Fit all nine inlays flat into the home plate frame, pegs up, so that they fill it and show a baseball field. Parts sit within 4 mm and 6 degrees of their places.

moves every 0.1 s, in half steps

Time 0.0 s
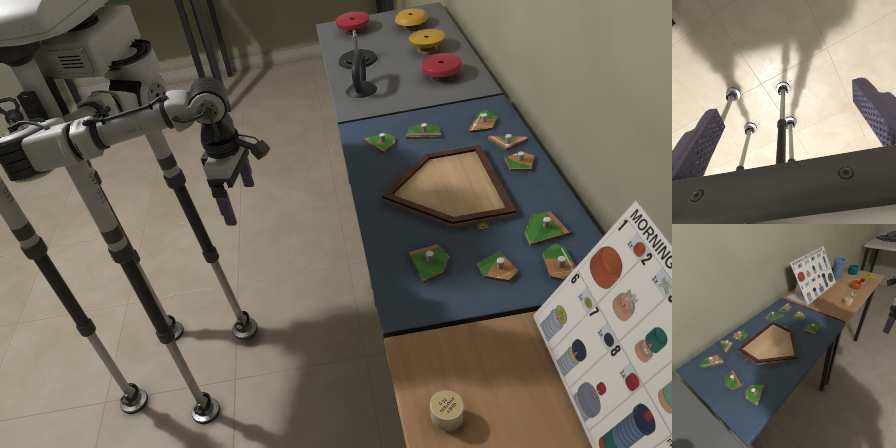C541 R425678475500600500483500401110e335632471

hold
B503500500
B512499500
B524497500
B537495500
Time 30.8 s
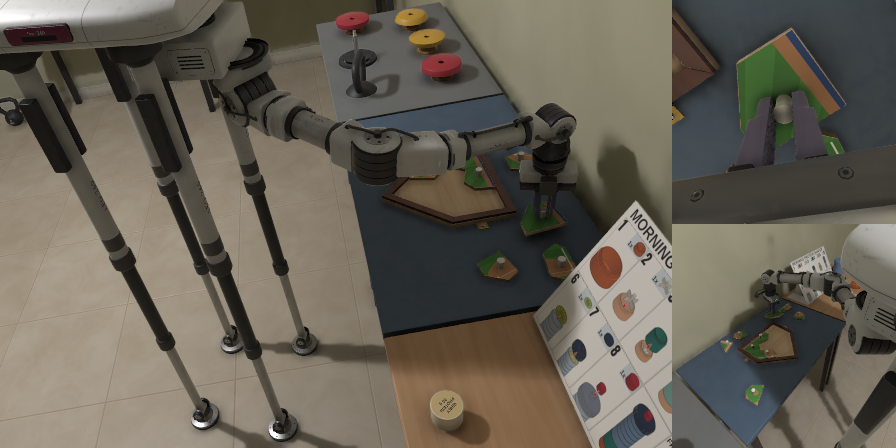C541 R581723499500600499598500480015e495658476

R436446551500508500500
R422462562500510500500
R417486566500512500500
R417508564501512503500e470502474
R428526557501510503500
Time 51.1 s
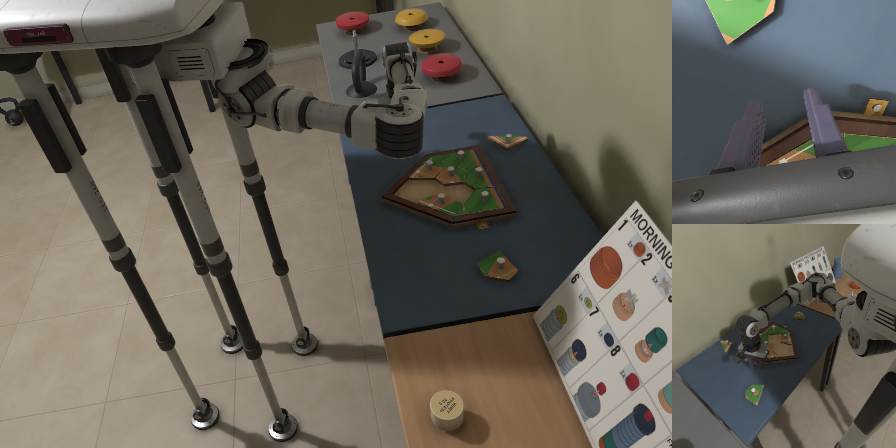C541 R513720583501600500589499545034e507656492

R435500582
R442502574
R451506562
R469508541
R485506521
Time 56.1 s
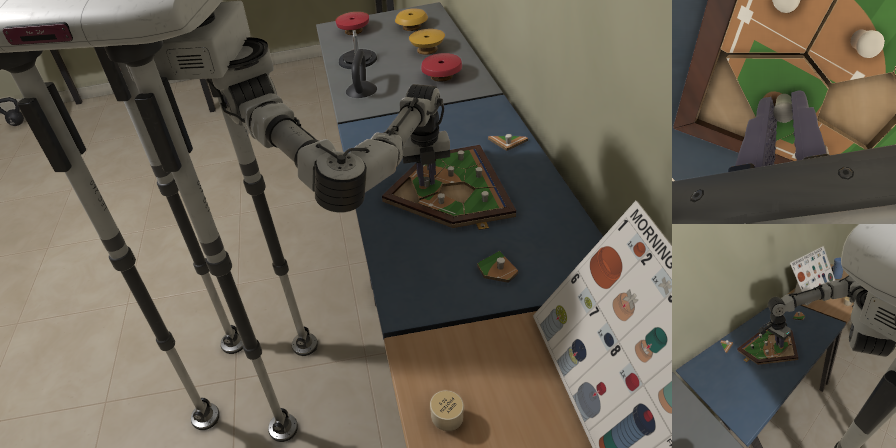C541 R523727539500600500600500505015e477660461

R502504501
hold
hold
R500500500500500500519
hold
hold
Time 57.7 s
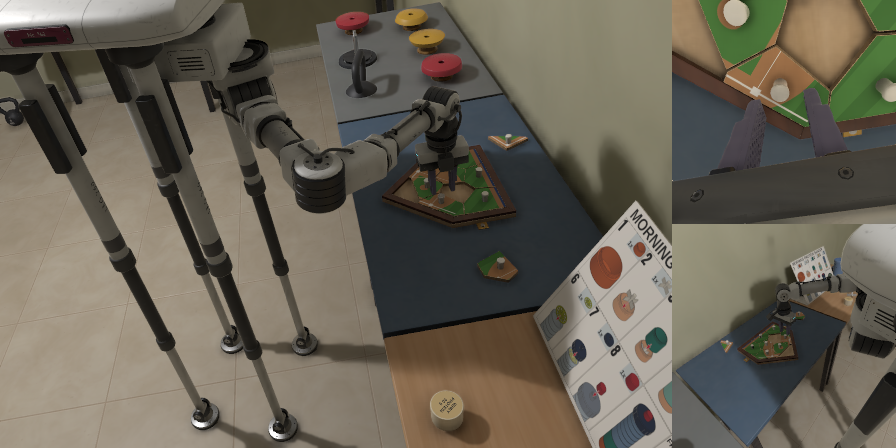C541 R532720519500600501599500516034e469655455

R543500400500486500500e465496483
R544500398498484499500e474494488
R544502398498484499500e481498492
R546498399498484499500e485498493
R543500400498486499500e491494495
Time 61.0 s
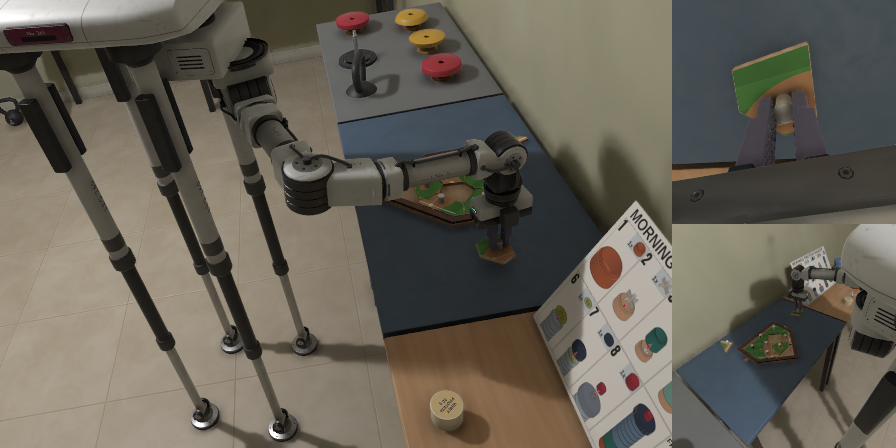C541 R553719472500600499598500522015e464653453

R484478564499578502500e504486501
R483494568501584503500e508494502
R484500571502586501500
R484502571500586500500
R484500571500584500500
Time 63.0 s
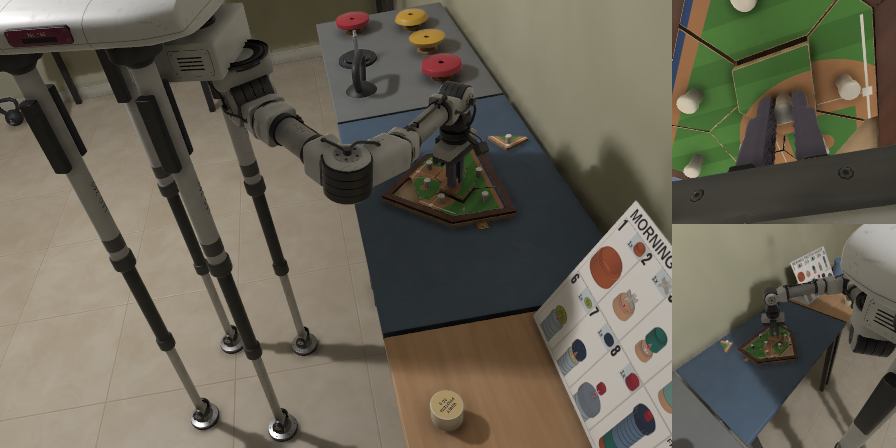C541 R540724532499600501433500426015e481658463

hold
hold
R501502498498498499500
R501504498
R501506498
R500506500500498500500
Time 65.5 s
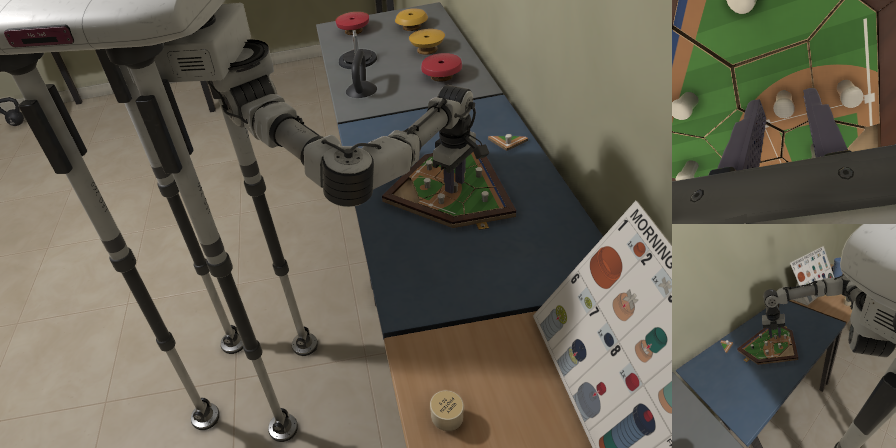C541 R539725532500600500434500425034e481658463

R506466508500496500500e509474505
R520476523500488500500
R534490540500478500500
R547498557500470500500
R558500568500464500500
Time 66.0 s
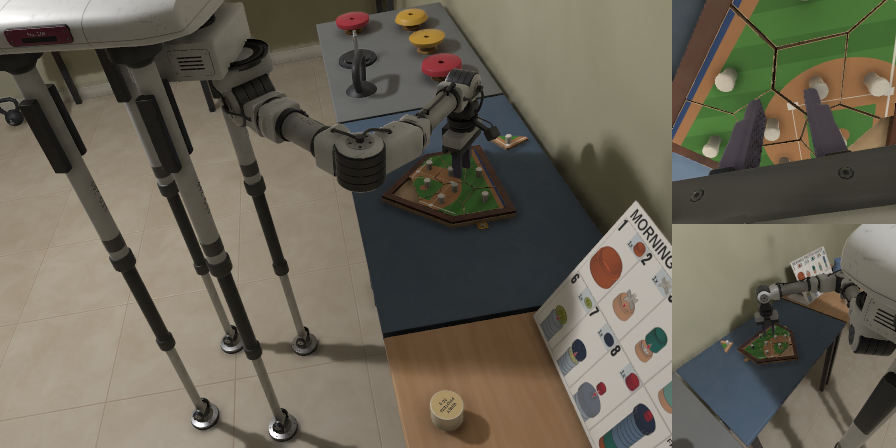C541 R546720540500600500445500416034e489655469

R563500574501462498500e567498573
R563500574501460498500e562496576
R563500574501460498500e557498578
R563500574501460498500e552502581
R563500574501462498500e547502584
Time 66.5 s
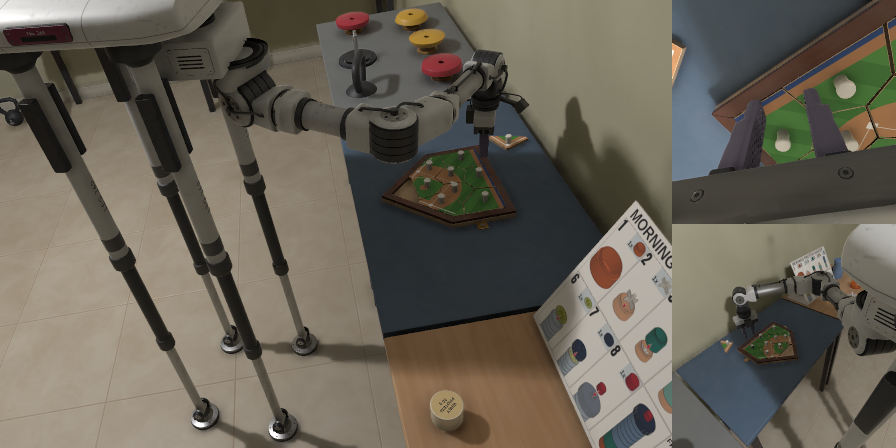C541 R563720560500600500479500402034e505655490

R563500574501462498500e542500586
R563500574501460498500e539500592
R562500571501462498500e534502594
R552502562501468498500e526502585
R540504548501476498500
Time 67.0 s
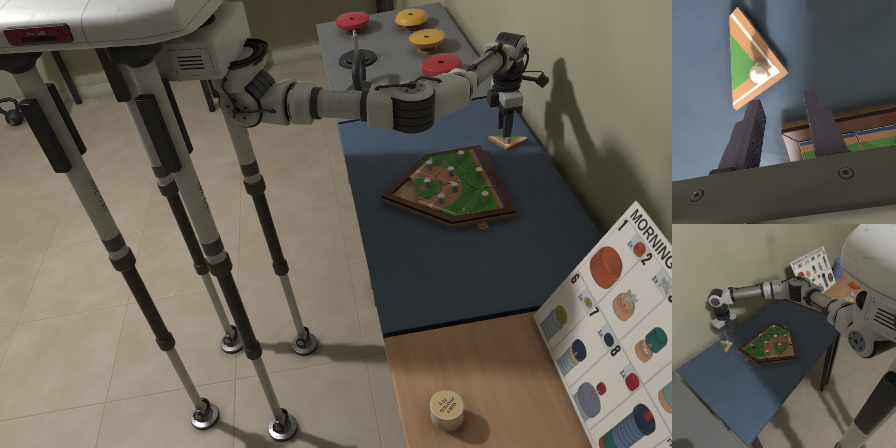C541 R579721578500600500513500401034e515656514

R525506527501484498500
R514506510
R506504502
hold
hold
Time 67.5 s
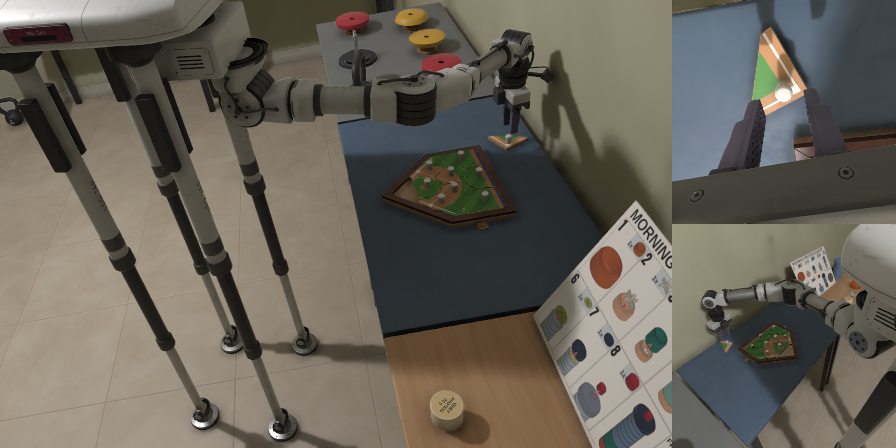C541 R583722582500600500520500402034e516657520

R500516500498500499500
R499534502497500501500
R499542502
R500538500500500500466
R500526500
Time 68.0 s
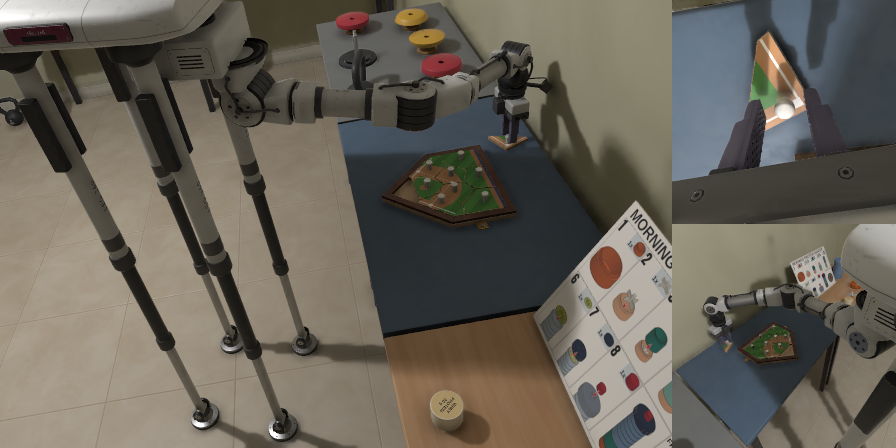C541 R582730582500600499520499402034e516661521

R500514500
hold
hold
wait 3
R501486498
R499470497e500478492
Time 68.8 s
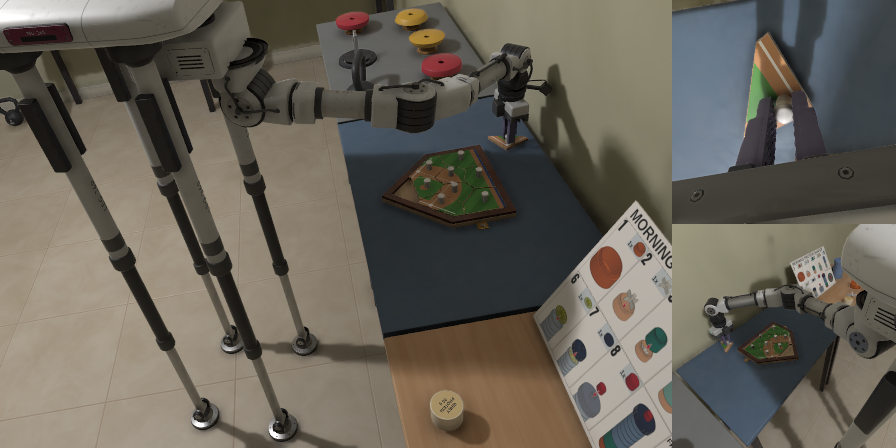C541 R582730582500600499520499402015e516661521

R493450496500502500500
R483442493500506500500
R465446479500516500500
R444462464500526500500
R429480453499534502500e477484418
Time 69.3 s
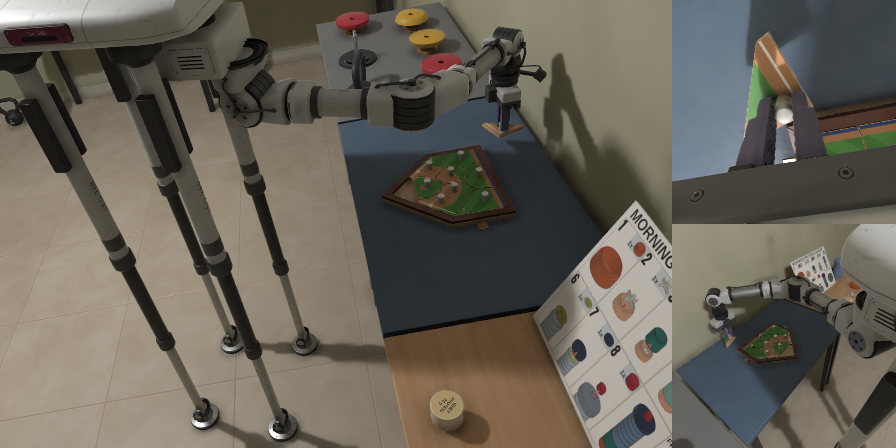C541 R575717578501600499509499400015e514655510

R419494450499538502500
R414500446499540502500
R414500446501540503500
R414500446501540503500e457498422
R414500446499540502500e454494425
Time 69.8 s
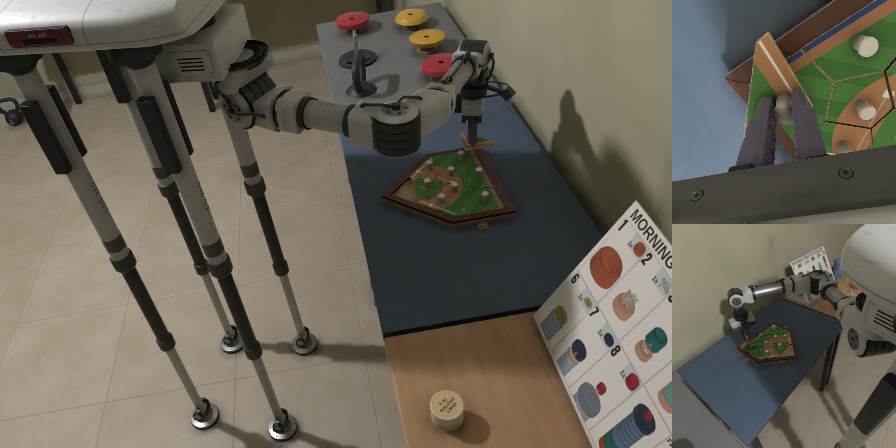C541 R553716564500600499474500403015e504653488

R414500446500540500500e447496427
R412502446500540500500
R414500446499538502500
R414502446499538502500
R416500447499540502500e432498435
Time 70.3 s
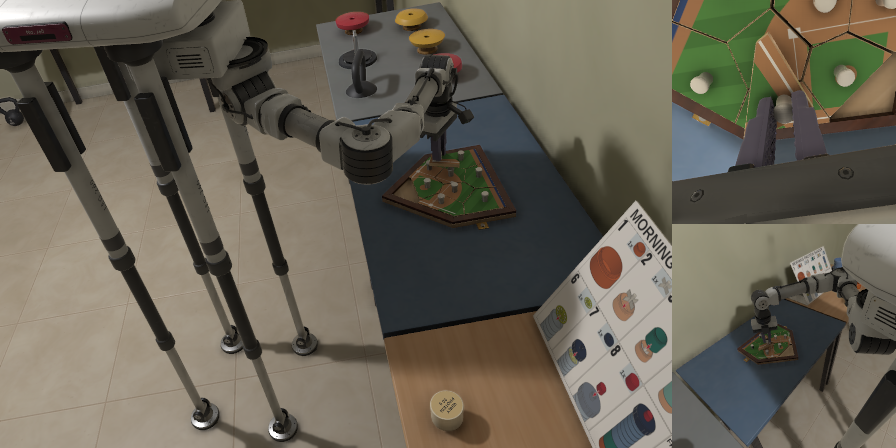C541 R530716550500600499441500419015e489654469

R416502447502540501500e427498440
R419508450500538500500e429500447
R426516454499534502500
R446524466499524502500
R467530479499516502500
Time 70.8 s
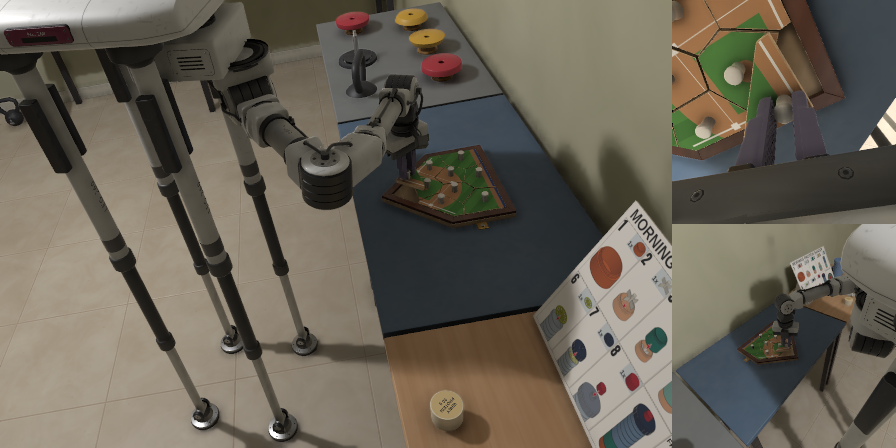C541 R511719538500600500419500441015e471655456

R484528491
R495520496500502500500
R500512500
R500504500
hold
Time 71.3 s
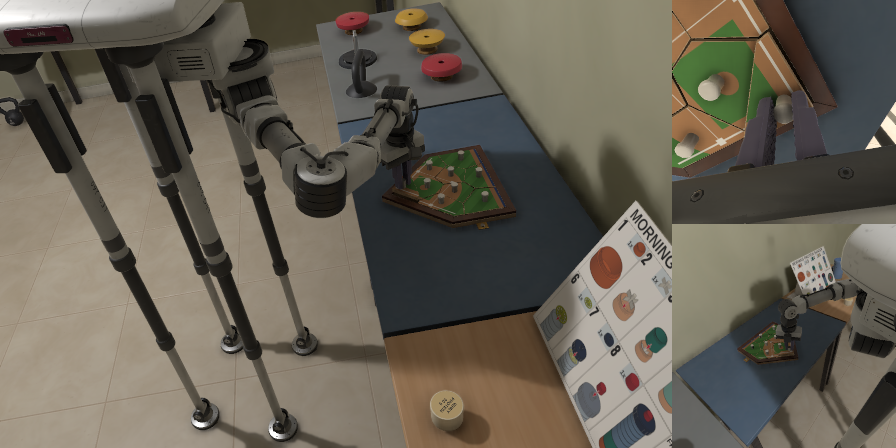C541 R508724536500600499417500444015e469658455

hold
R500502500
R500504500
R500506500
R500506500
R500506500
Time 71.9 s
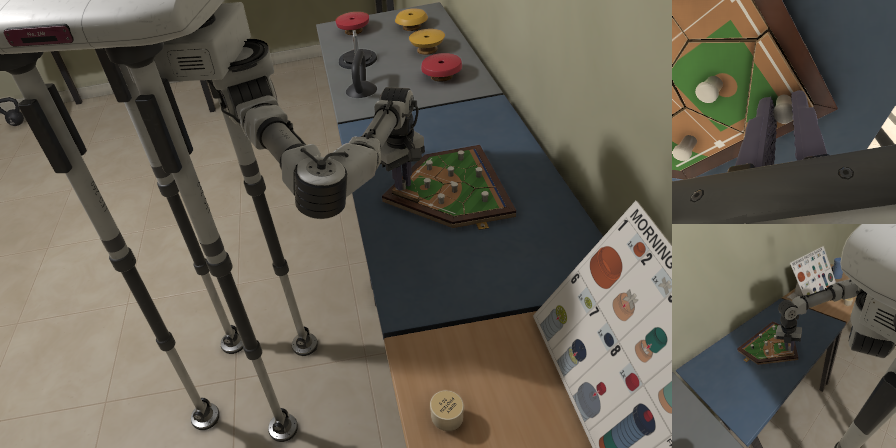C541 R508725536500600499417500444015e469658455

R500508500
R500512500
R500512500
hold
hold
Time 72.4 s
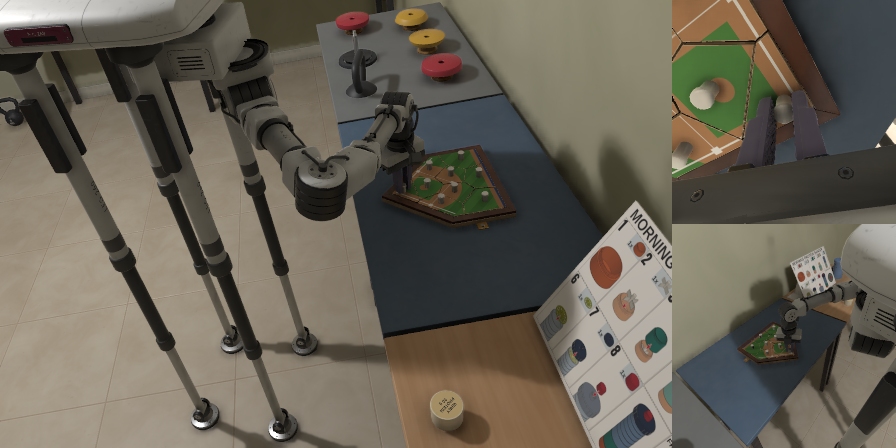C541 R508728536500600499417500444015e468660456

R500500500
hold
R500500500500500500519
hold
hold
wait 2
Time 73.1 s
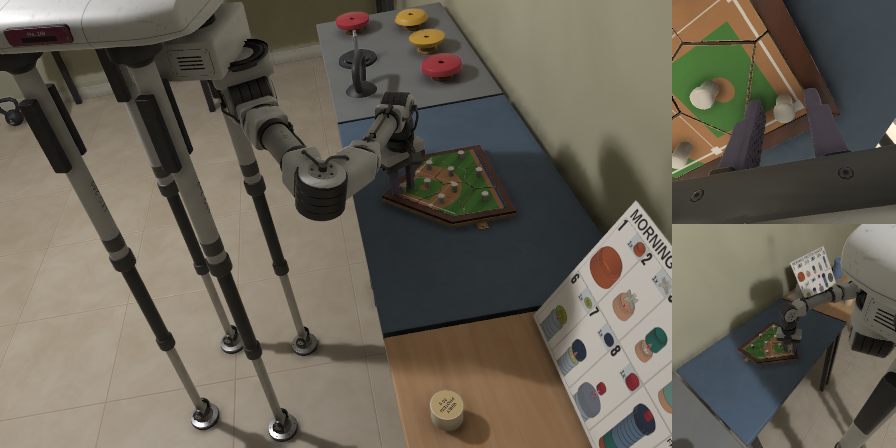C541 R508728536500600499417500444034e468660456

hold
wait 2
R500488500
R500472500
R500450500e501472498
R500434500e501460498
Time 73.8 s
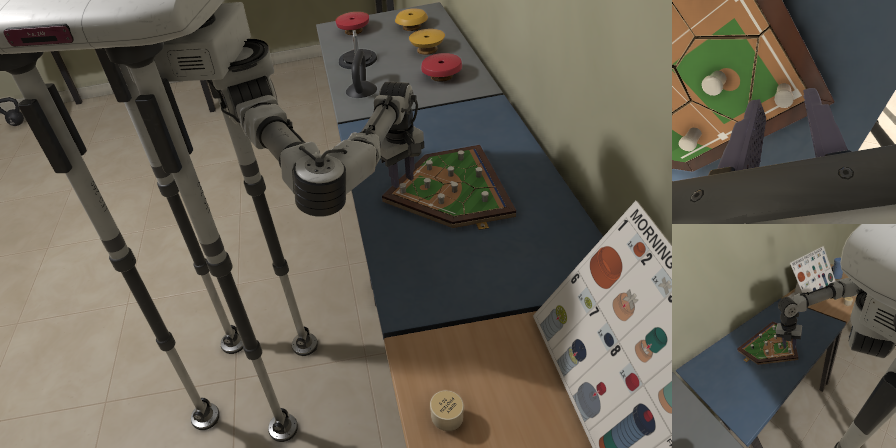C541 R508720536500600499417500444034e468657455

R500420500
R498416499
R500418500
R500426500
R500444500e499466502
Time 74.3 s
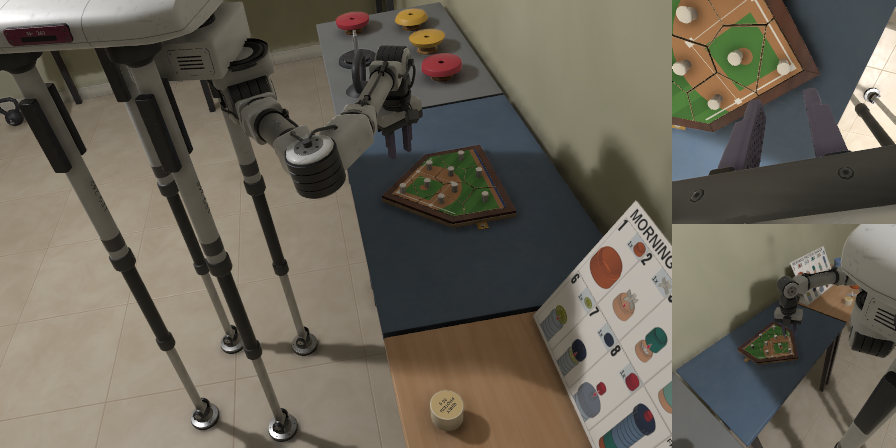C541 R508699537500600500417500444034e468646455

R500464500
R501482498
hold
hold
R502500501
hold
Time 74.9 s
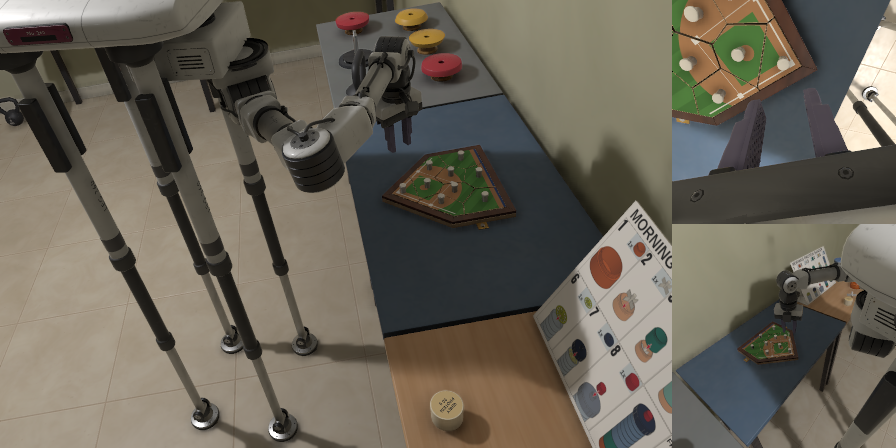C541 R508695536500600500417500444034e468643455

R500500500
hold
hold
hold
hold
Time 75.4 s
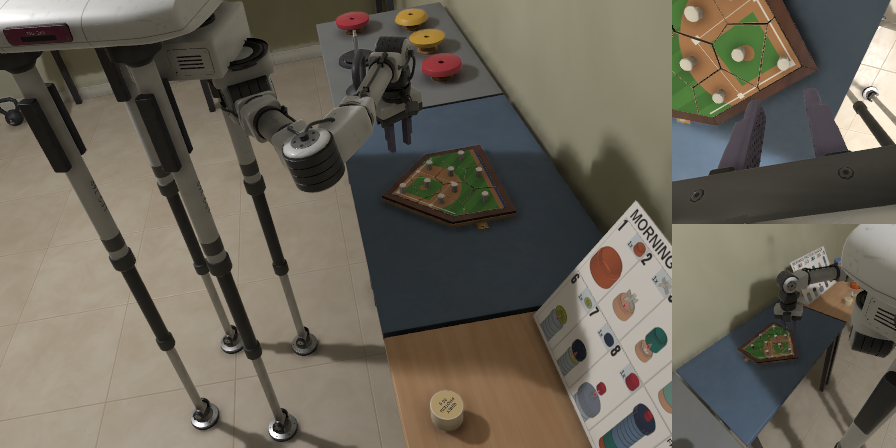C541 R508695536500600500417500444034e468643455

hold
hold
hold
hold
hold
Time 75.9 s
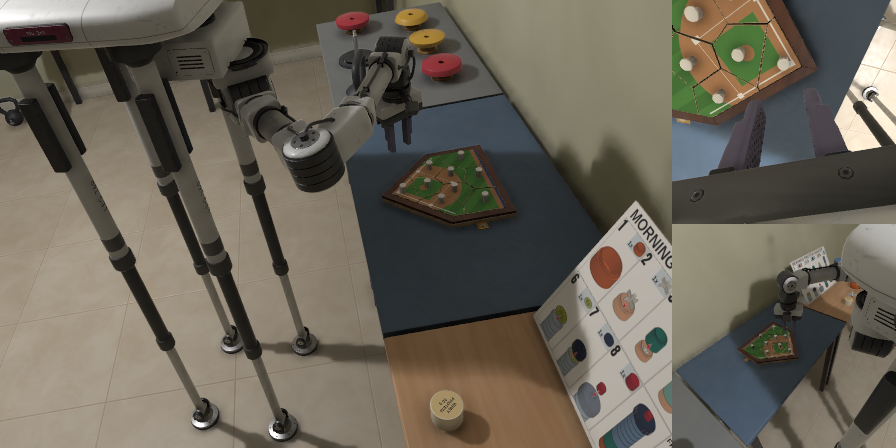C541 R508695536500600500417500444034e468643455

done
